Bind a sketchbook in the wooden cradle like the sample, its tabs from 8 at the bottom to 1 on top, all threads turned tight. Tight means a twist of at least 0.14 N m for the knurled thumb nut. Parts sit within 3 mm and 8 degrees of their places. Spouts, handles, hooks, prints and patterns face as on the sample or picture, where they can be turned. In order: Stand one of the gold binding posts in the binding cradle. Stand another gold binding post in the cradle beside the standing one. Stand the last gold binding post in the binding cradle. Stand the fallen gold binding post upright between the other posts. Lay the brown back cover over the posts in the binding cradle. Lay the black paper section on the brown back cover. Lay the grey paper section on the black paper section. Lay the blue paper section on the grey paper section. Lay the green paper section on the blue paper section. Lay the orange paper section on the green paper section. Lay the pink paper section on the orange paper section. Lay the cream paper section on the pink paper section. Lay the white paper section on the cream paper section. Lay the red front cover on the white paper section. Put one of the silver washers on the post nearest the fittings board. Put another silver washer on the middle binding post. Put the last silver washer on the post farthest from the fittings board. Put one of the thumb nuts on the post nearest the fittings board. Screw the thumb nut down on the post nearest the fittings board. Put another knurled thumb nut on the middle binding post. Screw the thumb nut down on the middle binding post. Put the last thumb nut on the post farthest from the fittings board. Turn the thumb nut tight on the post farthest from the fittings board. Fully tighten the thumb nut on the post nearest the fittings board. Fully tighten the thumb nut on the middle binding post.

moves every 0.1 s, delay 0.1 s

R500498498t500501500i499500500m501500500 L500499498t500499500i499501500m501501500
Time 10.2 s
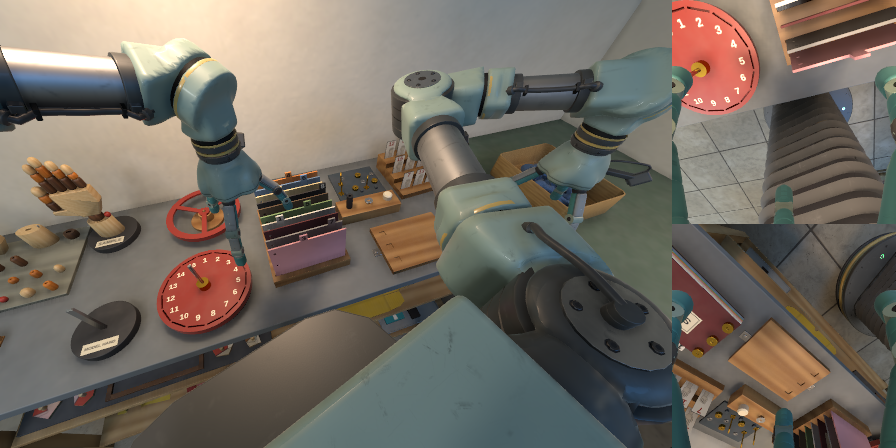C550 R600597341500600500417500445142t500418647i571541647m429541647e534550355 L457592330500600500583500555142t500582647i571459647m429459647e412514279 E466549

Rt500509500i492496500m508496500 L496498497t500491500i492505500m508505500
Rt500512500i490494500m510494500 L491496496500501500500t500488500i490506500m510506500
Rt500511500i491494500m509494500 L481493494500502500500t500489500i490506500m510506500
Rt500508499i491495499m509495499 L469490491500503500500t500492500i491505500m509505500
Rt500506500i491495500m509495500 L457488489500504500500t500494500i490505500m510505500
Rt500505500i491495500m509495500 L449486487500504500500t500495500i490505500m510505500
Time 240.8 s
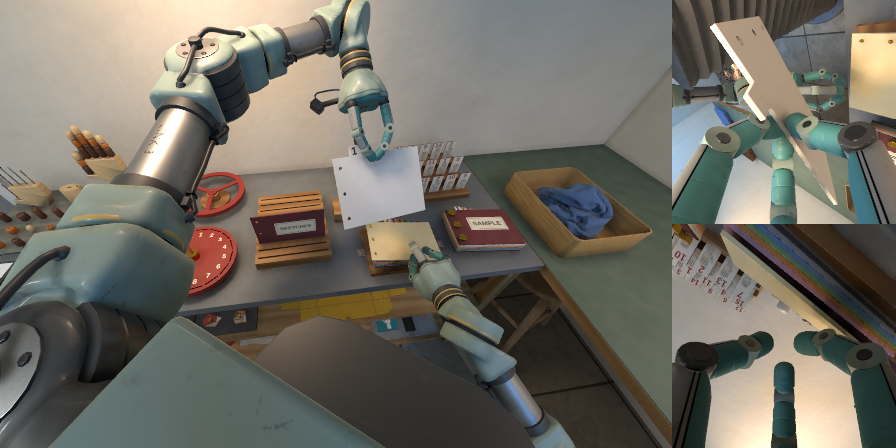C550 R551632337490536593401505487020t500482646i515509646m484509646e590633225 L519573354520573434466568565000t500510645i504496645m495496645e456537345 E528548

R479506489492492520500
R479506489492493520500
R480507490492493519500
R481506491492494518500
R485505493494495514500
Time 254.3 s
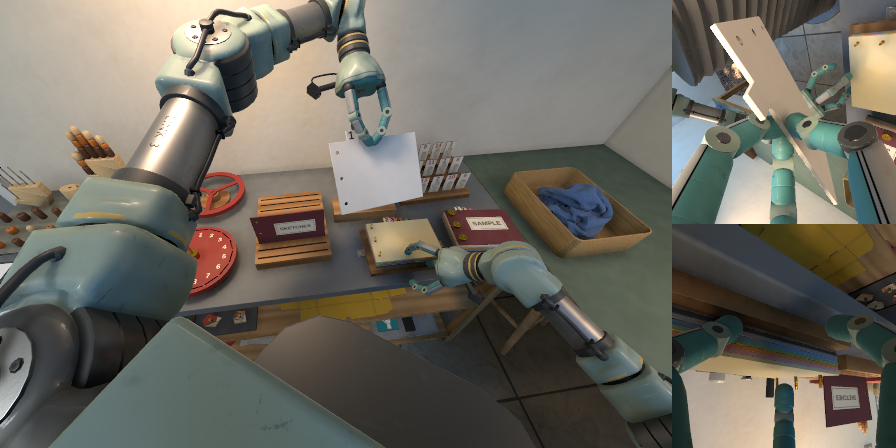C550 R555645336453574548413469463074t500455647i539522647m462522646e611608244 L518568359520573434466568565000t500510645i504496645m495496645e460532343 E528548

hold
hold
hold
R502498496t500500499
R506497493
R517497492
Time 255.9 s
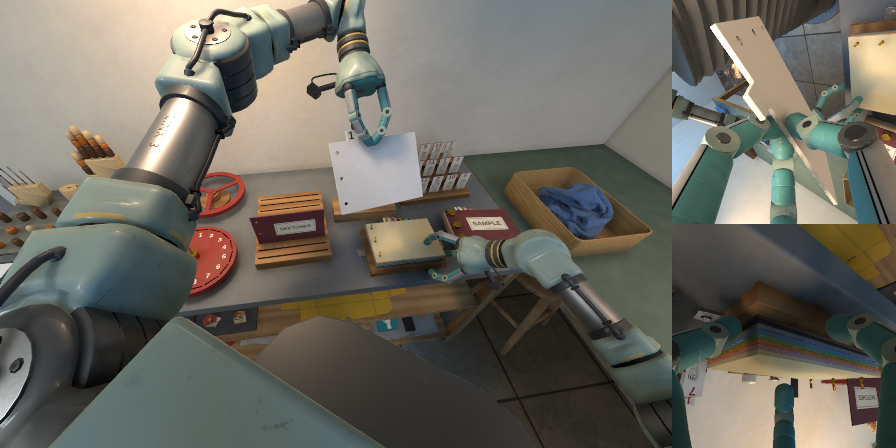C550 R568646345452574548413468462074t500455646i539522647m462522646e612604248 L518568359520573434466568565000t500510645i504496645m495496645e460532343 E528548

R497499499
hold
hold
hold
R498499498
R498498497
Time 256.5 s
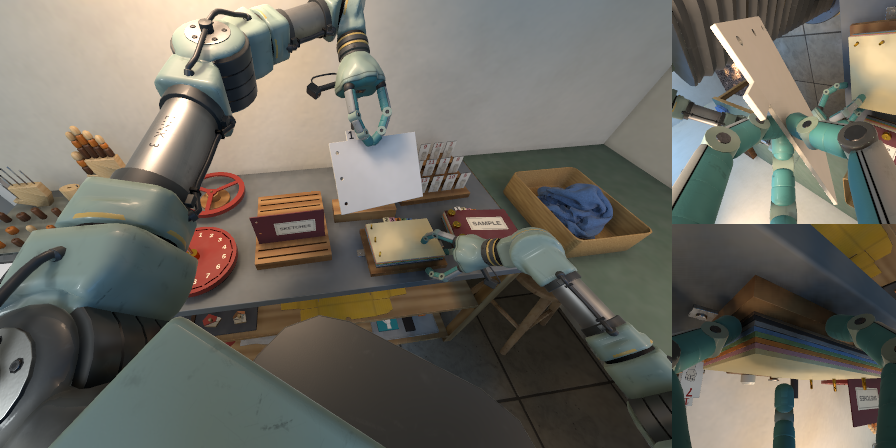C550 R567646345452574548413468462074t500455646i539522647m462522646e612604248 L518568359520573434466568565000t500510645i504496645m495496645e460532343 E528548

R497498497
R498498497
Rt500500501
R499499498t500501501
hold
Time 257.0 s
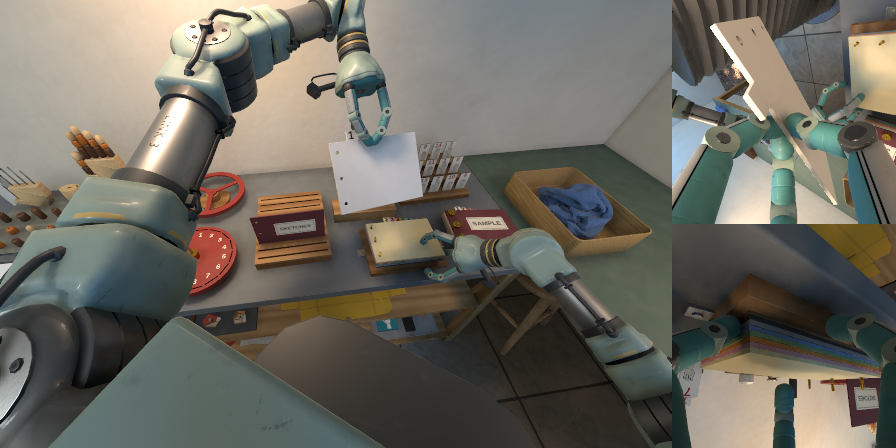C550 R566646345453574548413468462075t500454647i539522647m462522646e612604248 L518568359520573434466568565000t500510645i504496645m495496645e460532343 E528548

hold
R498499498t500502500
R498499497
R498499496
R498499496
R498499497
Rt500503499
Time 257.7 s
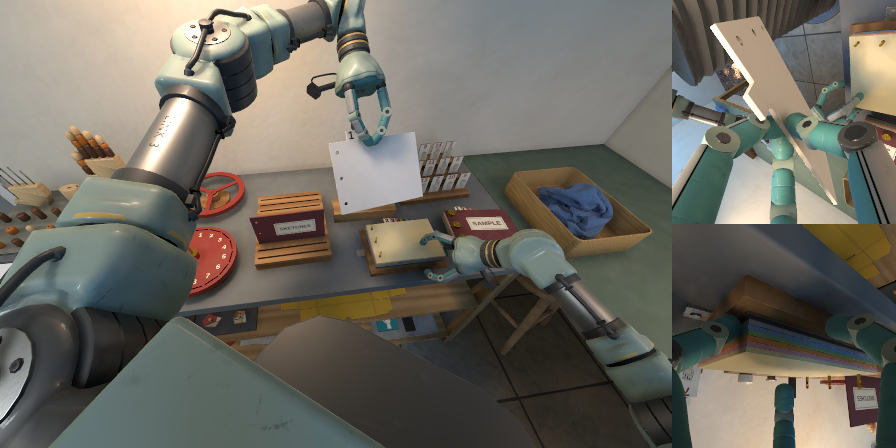C550 R566646344453574548413469462075t500454647i539522647m462522646e612604247 L518568359520573434466568565000t500510645i504496645m495496645e460532343 E528548

hold
Rt500504499
hold
Rt500504500
R500498498
R502496496t500505500
R505492493502500500500
R508485488504500498500
R509483487505500497500
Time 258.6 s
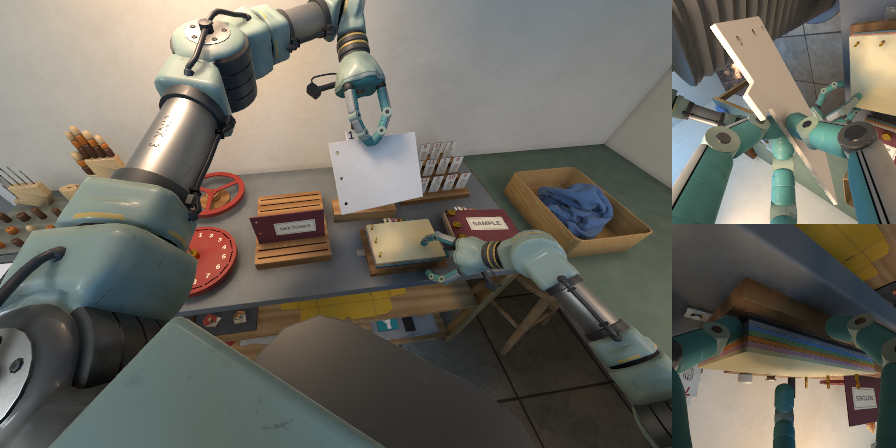C550 R567645343453574549413469462073t500456647i539522647m462522646e614604245 L517568359520573434466568565000t500510645i504496645m495496645e460532343 E528548

hold
R503493495t500498500
R501497498501500500500t500497500
Rt500497500
hold
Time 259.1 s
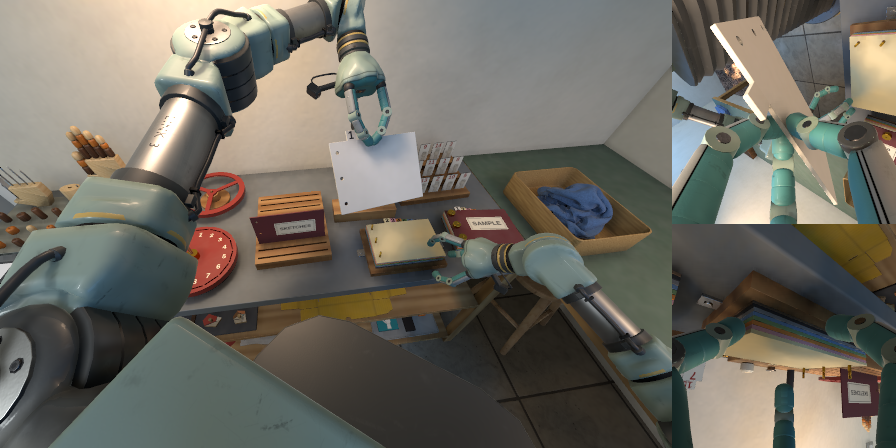C550 R569641340455573551412473461073t500457646i539522647m462522646e617603242 L518568359520573434466568565000t500510645i504496645m495496645e460532343 E528548

R500497498501500500500t500504500i496498500m503498500
R502487490507500497500t500512500i489495500m510494500
R504477482513500493500i489494500m510494500
R503472478518500490500t500512500i489494500m510494500
R500475480521500489500t500512500i489494500m510494500
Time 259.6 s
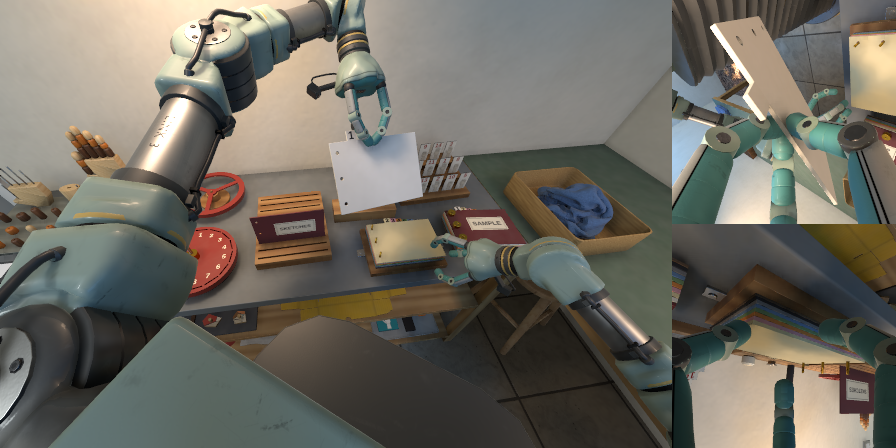C550 R570638338457571556411478459057t500465647i532518647m468519647e619604238 L518568359520573434466568565000t500510645i504496645m495496645e460532343 E528548

R496481487522500488500t500511500i489494500m510494500
R494487493523501488500t500503499i495497499m504497499e489525476
R492490497523501488500t500512495i484490492m516491493e484528479
R491491498523501488500t500501500i499499500m502499500e481530479
R491491498522500488500t500510497i488493495m511494495e479529480
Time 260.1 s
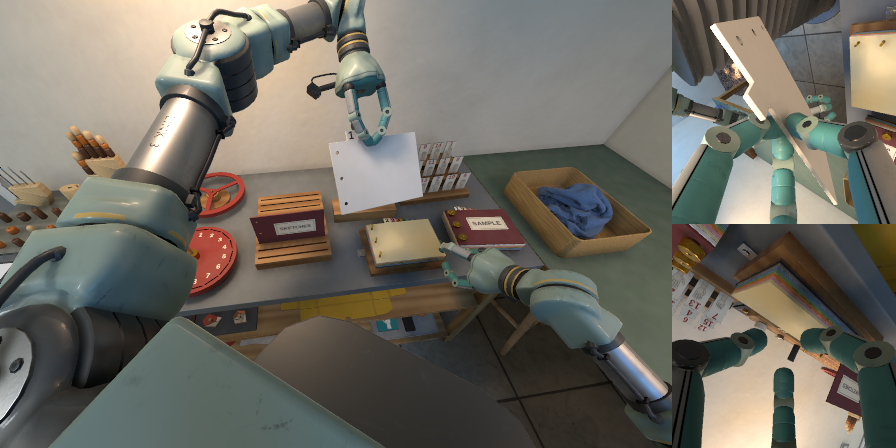C550 R569630334469554578410510458022t500480644i515509644m483509644e616613225 L518568359520573434466568565000t500510645i504496645m495496645e460532343 E528548

R491492497522500488500t500497503i505503504m496502504e477528480
R491493497522501488500t500504499i495497498m505497498e476527480
R491493498523501488500t500495502i506504503m495503503e475526480
R491492498523501488500t500497501e473526481
R492492498523501488500
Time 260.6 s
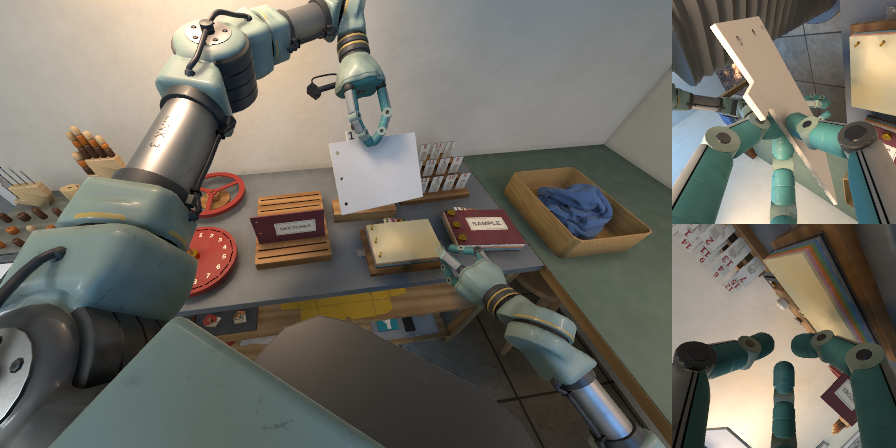C550 R566627334477531592414538466019t500481645i514508645m485509645e606625216 L518568359520573434466568565000t500510645i504496645m495496645e460532343 E528548

R492493498523501488500
R492493499523500488500 L500499497
R492493499523500488500 L500500496
R492492499523500488500 L501502494
R492493499523501488500 L501505492
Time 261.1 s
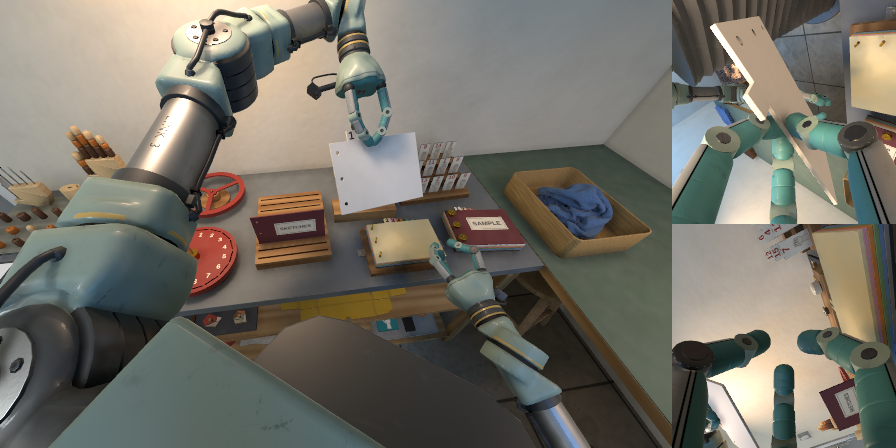C550 R563623334481505598422559481026t500479646i518511646m482510646e597632210 L518568359520573434466568565000t500510645i504496645m495496645e461532343 E528548

R492493499523501488500 L502507490
R492493499522501488500 L502509488
R492493498522501488500 L503510487
R492493499522501488500 L503511487
R492493499523500488500 L503511487
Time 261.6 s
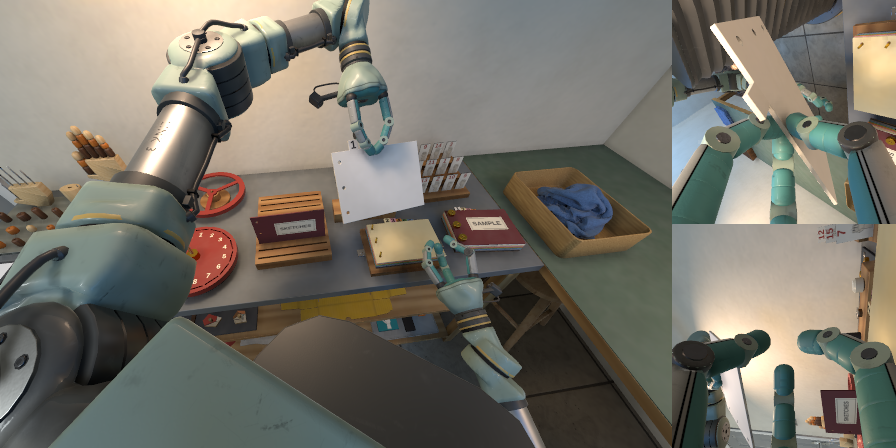C550 R560620334480477595434575504026t500479646i518511646m482510646e581639208 L519571356520573434466568565000t500510645i504496645m495496645e457535344 E528548

R492492499523500489500 L503509489
R493492499523500489500e478504520 L502507491
R493492499523500489500 L502505493
R494491500523501488500 L501503494
R493491500523501488500
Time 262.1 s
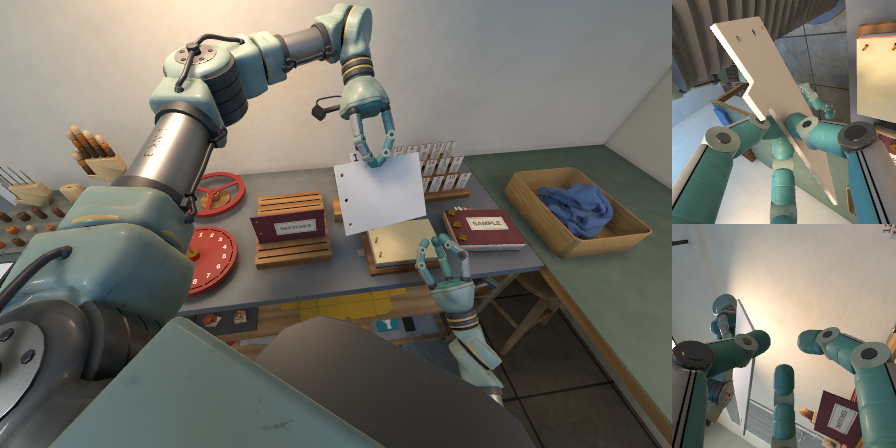C550 R556616334473449582449579533026t500479646i518511646m482510646e568642216 L520576352520573434466568565000t500510645i504496645m495496645e454539345 E528548

R493491500522501488500
R493491500522500488500
R493490501521500489500
R492487504519500491500
R491484507514500493500
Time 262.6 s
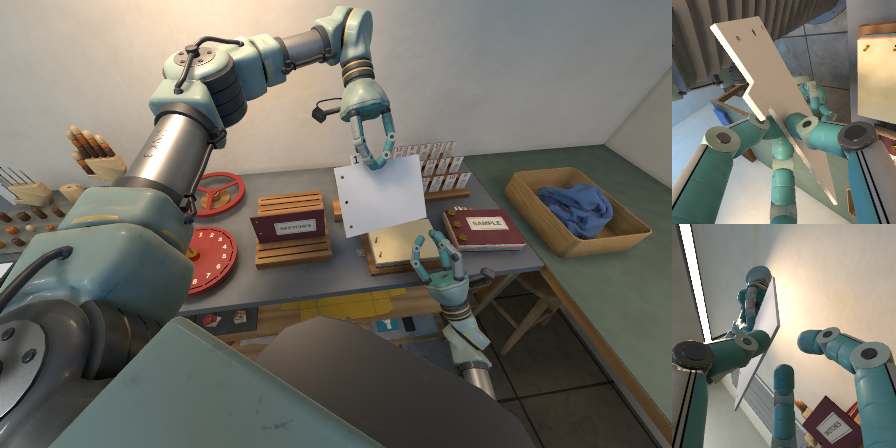C550 R553612334464431563463573558026t500479646i518511646m482510646e567640229 L520576351520573434466568565000t500510645i504496645m495496645e454539345 E528548

R491483508509500495500
R492485507e505493515 L500499497
R495490504
hold
hold
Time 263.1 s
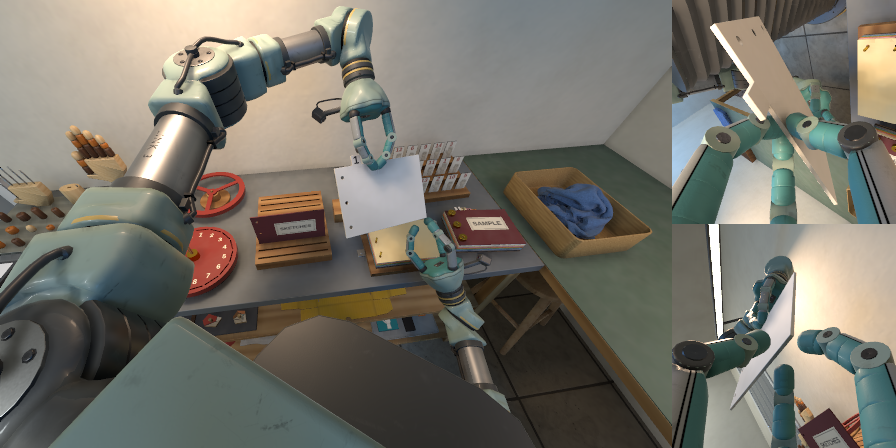C550 R549607337460427555467568565026t500479646i518511646m482510646e568638235 L520576351520573434466568565000t500510645i504496645m495496645e454539345 E528548

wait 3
R501499498 L500498498
L501498499
hold
L501498498
hold
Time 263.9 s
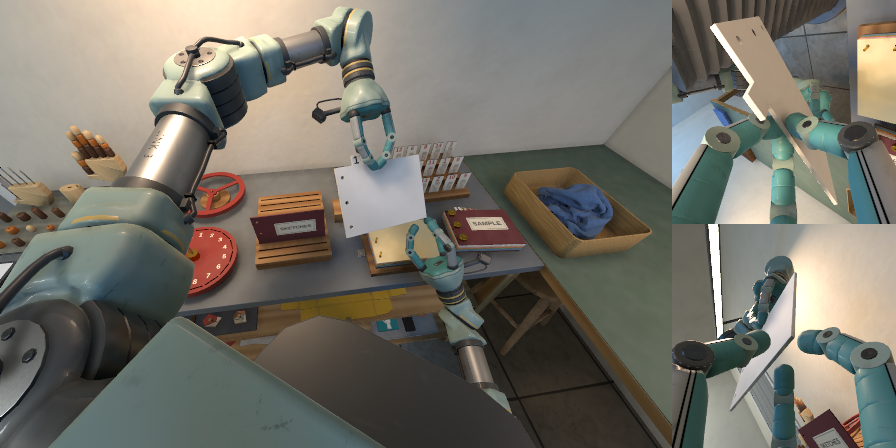C550 R550607337460427555467568565026t500479646i518511646m482510646e568638235 L520576352520573434466568565000t500510645i504496645m495496645e454539345 E528548

hold
hold
Re508498502
Re513496502
R500498500501500501500t500504500i497498500m503498500
R498498504504501502500
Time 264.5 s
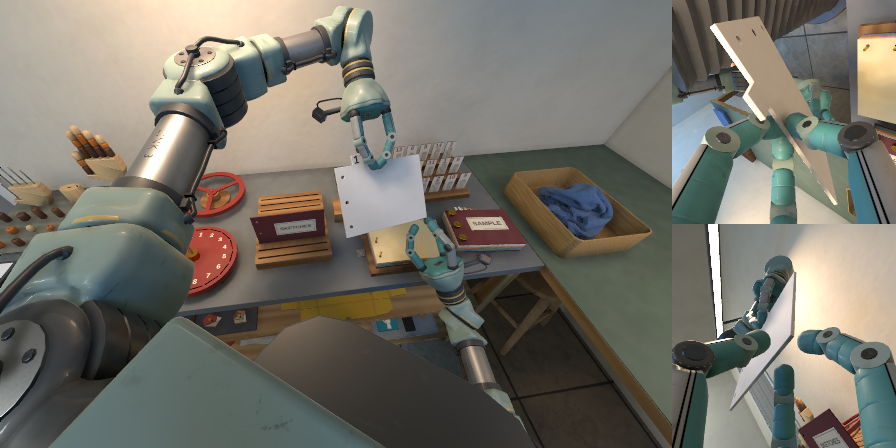C550 R550607337460427555467568565026t500479646i518511646m482510646e570637235 L520576351520573434466568565000t500510645i504496645m495496645e454539345 E528548

R496497508506501502500t500504500i496498500
R494493509t500504500i496498500m504498500
R494489508t500504500i496498500
R494487507t500504500i496498500m503498500
R495486506t500504500i496498500m504498500
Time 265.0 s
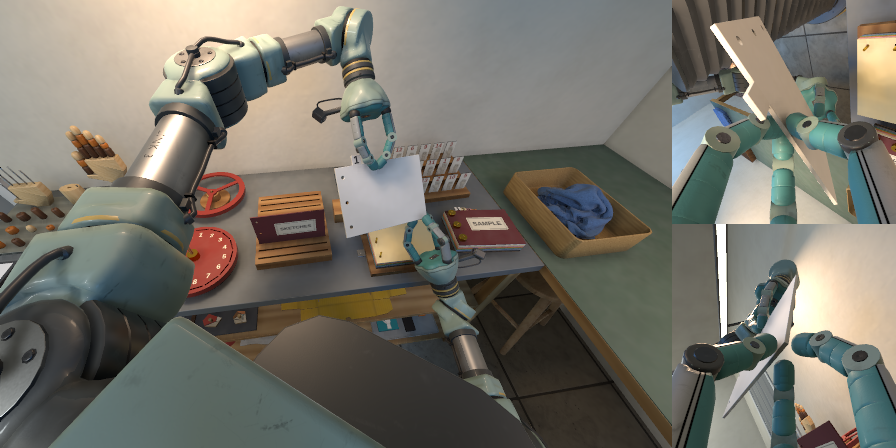C550 R547605341461424552466564569013t500486646i512507646m487508646e568635241 L520576351520573434466568565000t500510645i504496645m495496645e454539345 E528548

R496489504t500504500i496498500
Rt500504500i496497500m504498500
Rt500499500i498498500m504498500
Rt500503498i496497497m504497498
Rt500515491i483489487m516490488
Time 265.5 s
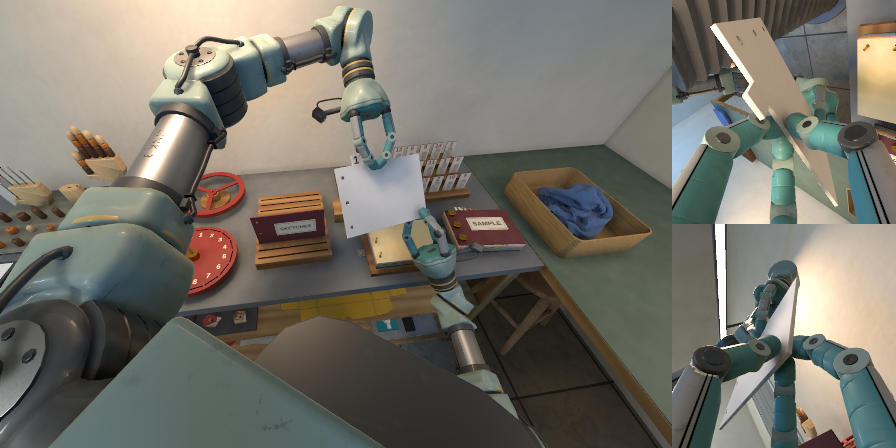C550 R546603342461424552466564569006t500488647i508506647m491506647e568635242 L520576351520573434466568565000t500510645i504496645m495496645e454539345 E528548

Rt500526484i473483476m526484477
Rt500528481i471482473m528482474
hold
Ri473481475m527482474
Rt500525482i472482473 Lt500477485i474516475m527516476
R501499498 L500499497t500490495i488508492m513508492
R501500497 Lt500501500i501500500m499500500
R501501496 L500498498t500502500i501499500m498499500
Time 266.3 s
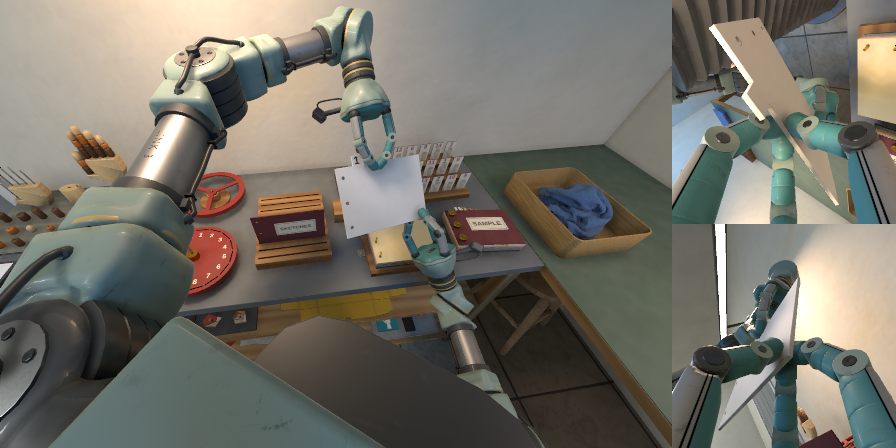C550 R546603342461424552466564569000t500491645i505505644m494505644e567635242 L520576351520573434466568565001t500511646i505496646m494496646e454539345 E528548

R501501496 L499495501t500502499i502499499m498499499
R503503497498500500500 L495492505502501500500t500503499i503498499m497499499
R506505498496501499500 L490491509504501501500t500507500i508496500m493496500
R511510499491502498500e502505487 L480496509508503502500t500507501i509496501m493496501
R516514500486503497500e505507481 L470503509512504502500t500503501m494497501
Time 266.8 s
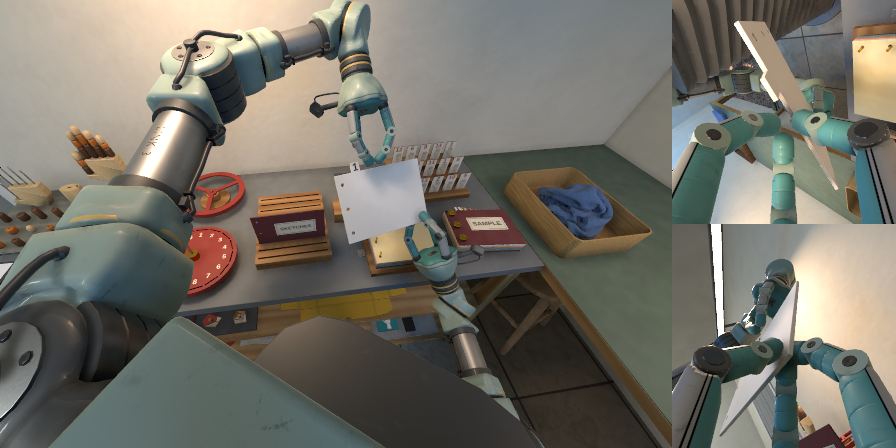C550 R548604341461426554467566567000t500491645i505505644m495505644e568635240 L518574354519574436467566567013t500517646i510493646m489493645e454537345 E528548

R519519501481504496500 L459512506516506503500
R521520502479505495500 L451519505520507503500
R522522502479505495500 L447523503522508504500m499500501
R523522502479505495500 L446525502523508504500
R523523502479505495500 L447526502523508504500
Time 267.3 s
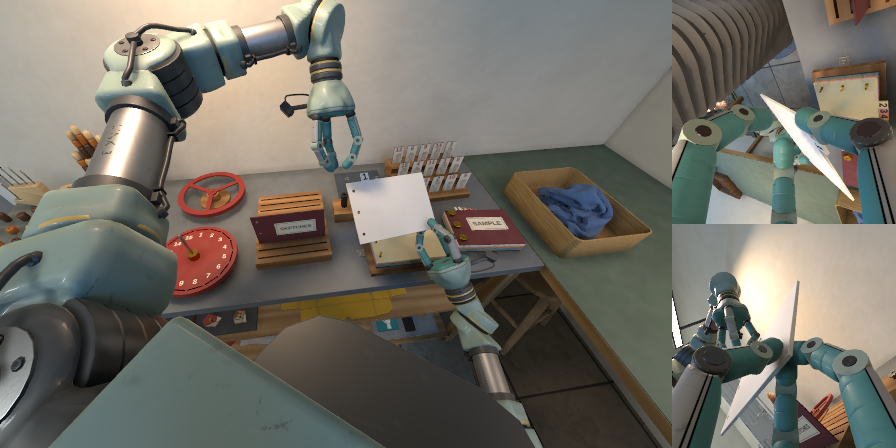C550 R556615344461449576476586546000t500491645i505505644m495505644e575638228 L497583358510590459472542586021t500519646i516491647m484491647e434535342 E528548

R523522502478505494500 L447526502523508504500
R522523502478505494500 L447526502523508504500
R523522503478505495500m527482474 L448527502522508504500
R522522503479505495500 L454529502520507503500
R521522503480505495500 L461531501516506503500
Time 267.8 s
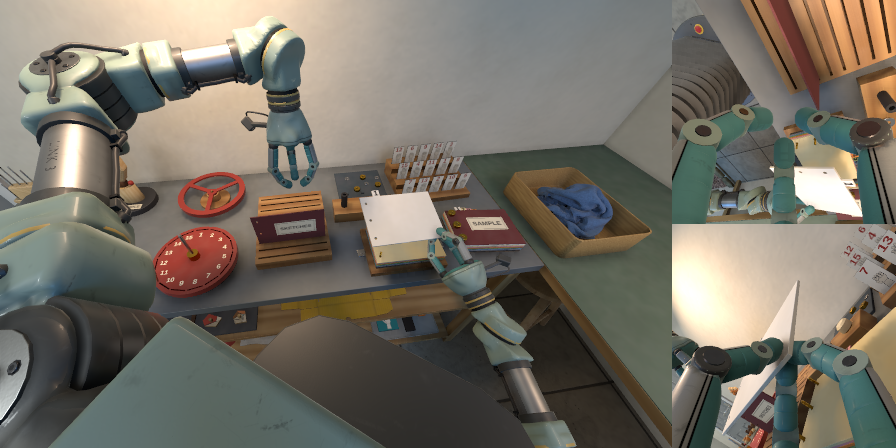C550 R566626346464479591486598517000t500492645i505505644m495506644e591634222 L475595361502599490481511598021t500519646i516491647m484491647e411539334 E528548

R518523502483504496500 L473533500511504502500
R514523501487503497500 L484533499507502502500
R509520500492502498500 L493527499
R505515500 L498520499
R501509499 L499511499
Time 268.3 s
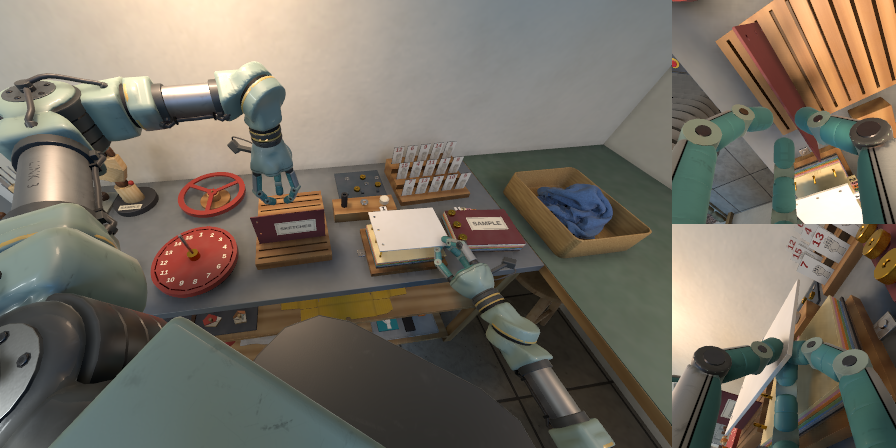C550 R571635347467497594491600500000t500492645i505505644m495506644e600629222 L467608361499600500485500599021t500519646i516491647m484491647e404545330 E528548

hold
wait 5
L501498499
hold
hold
L501498499
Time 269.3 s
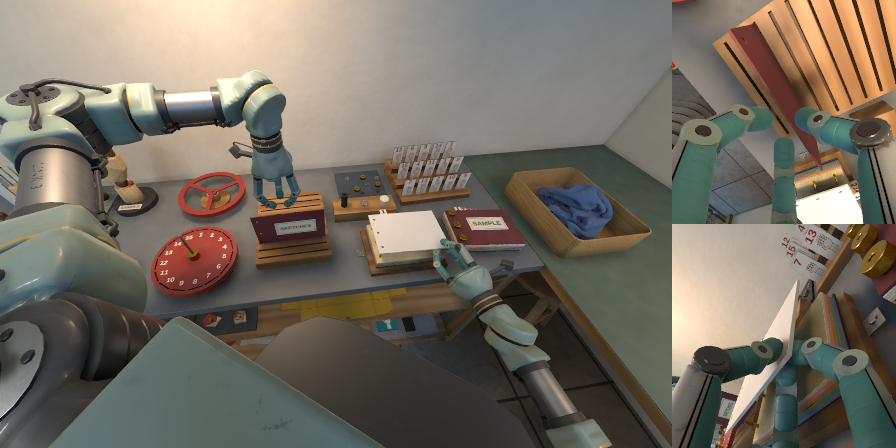C550 R571637347467498594492600500000t500492645i505505644m495506644e599629222 L467610362499600500484500599021t500519646i516491647m484491647e404546330 E528548

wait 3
R500494499502500494500 L501504497t500499500i498501499m502501499
R500491499503499488500 L501511495t500495498i494504497m507504497
R499490499503499486500 L501518493t500498499i498502499m503502498
R499493499502500489500 L501522492500501499500t500495498i494504497m507504497
R499497499501500493500 L501521494t500502501i503498501m498498501
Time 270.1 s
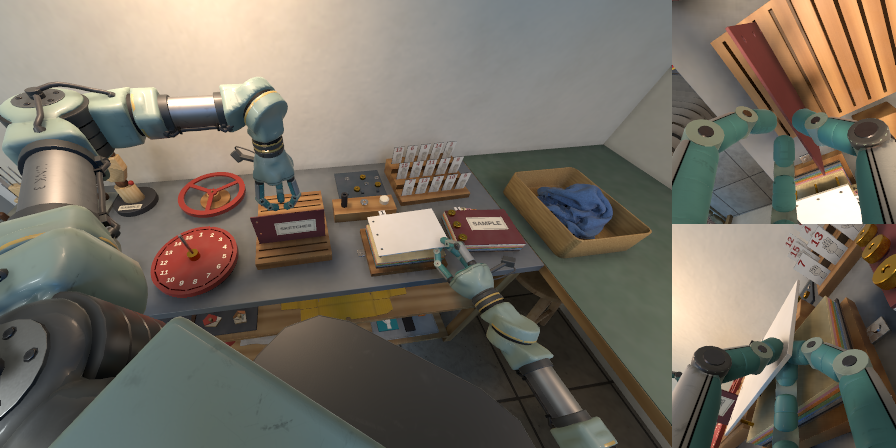C550 R571635347466499594504600502000t500492645i505505644m495506644e602627222 L467614361499600500484500599013t500516645i513493645m488493645e404549331 E528548

R500501499501500496500 L500518496t500499500i498501500m502501500
R500504498 L500513498t500502501i503498502m496497502
R500507498 L500510498t500501501i502499502
R500508498500500500500
R500507499 Lm498499501
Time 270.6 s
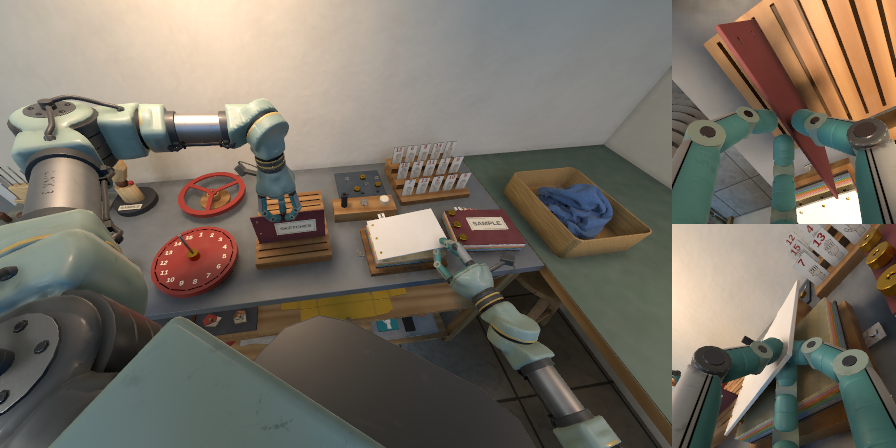C550 R571637347466500594509600503000t500492645i505505644m495506644e601628222 L467621359500600500485500599016t500516646i514492646m487492646e404552330 E528548

R500504499 L501499499
hold
hold
hold
Lt500496500i496502500m503502500
Lt500495500i495503500m504503500
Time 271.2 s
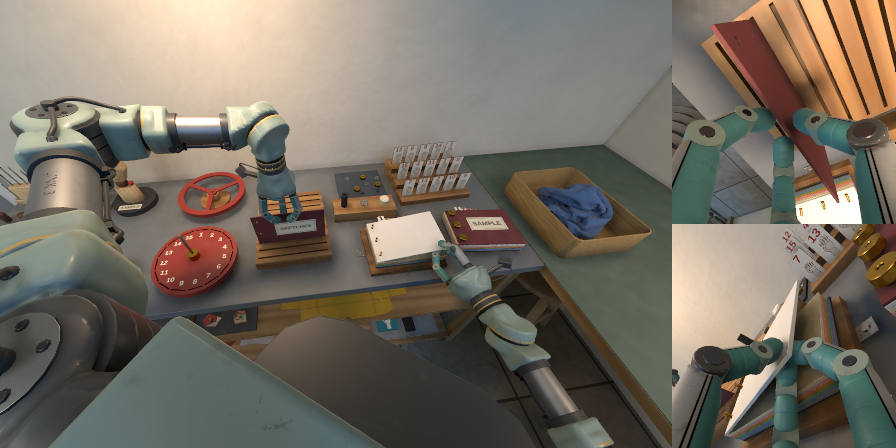C550 R571639347466500594509600503000t500492645i505505644m495506644e600628222 L468622360500600500485500599018t500517647i514492647m485491647e404552331 E528548

R500499498 Lt500495500m504503500
Lt500495500i495503500m504503500
Lt500495500i495503500m505503500
R500499499500500500500 Lt500500499i495503500
Rt500525483 Lt500498499i498502499m502501499
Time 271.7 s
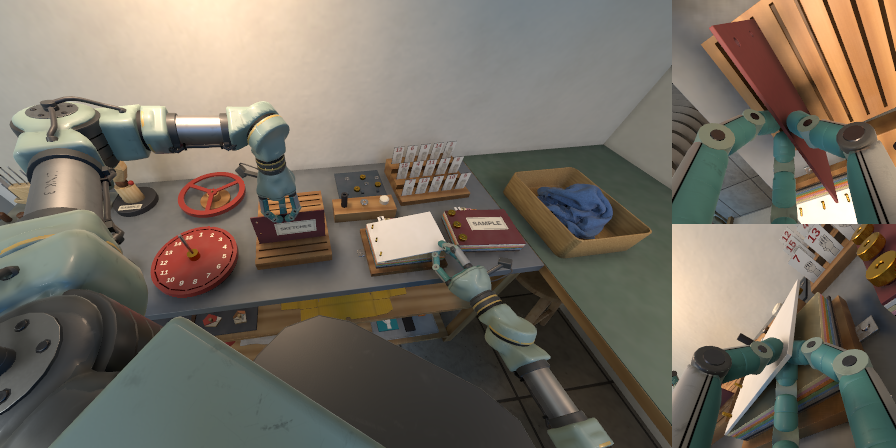C550 R571639347466500594509600503000t500491645i505505644m495506644e600628222 L468622360500600500485500599006t500511647i509494648m490494647e404552331 E528548

Lt500487493i485509489m514508490
Lt500476486i475516478m525515479
Lt500470479i468520468m531519470
Lt500472480i470520470m529519472
hold
R500498499498500499500t500513493i484490489m515490489 L500496498t500473481i471520471m530518472
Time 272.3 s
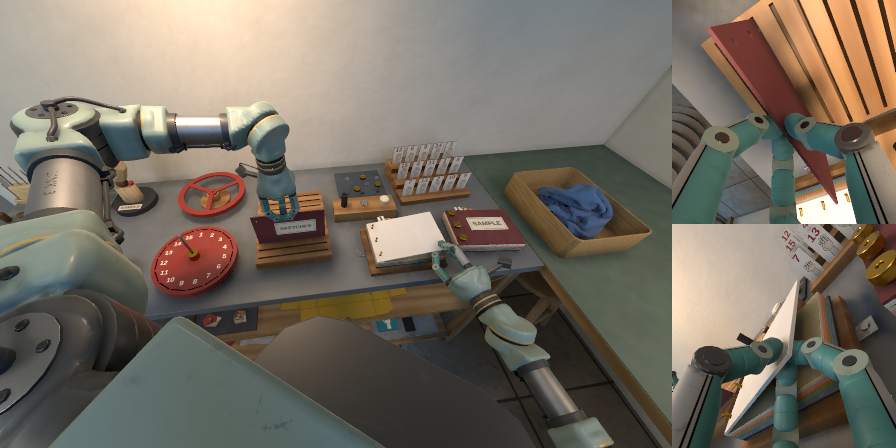C550 R571639347466501594509600502000t500491645i505505644m495506644e600628222 L467622360500600500485500599000t500508646i505496645m495496645e404552331 E528548

R501497499495500498500t500499500i499500500m501500500 L500492498
R504497498491500496500t500499500i501501500m499501500 L503484499
R508497497487500495500t500498500i502501500m498501500 L509474500
R519499491488500495500t500497499i503501499m497501499 L518465502
R532500483492501497500t500492500i508503500m493503500 L529459504e528477515
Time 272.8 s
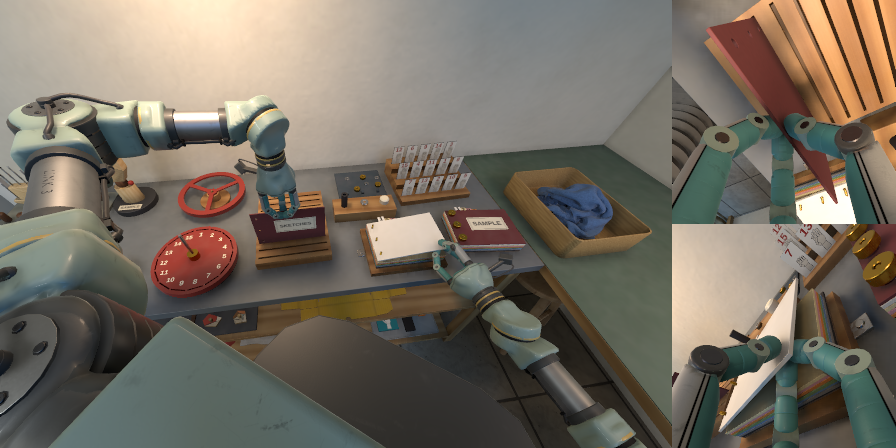C550 R571639347466510594513599494005t500489646i507507645m493507645e610620225 L468618360500600500485500599000t500508646i505496645m495496645e404550331 E528548

R533498481497500500500t500491500i511504501m491504501 L540456506e537476519
R524492486502499502500t500493501m491503502 L548455507e546474521
R512482492507497504500i506502502 L551457506498499500500
R506474494511496505500 L549461504495498499500
R500469495515496507500 L544466500490496498500
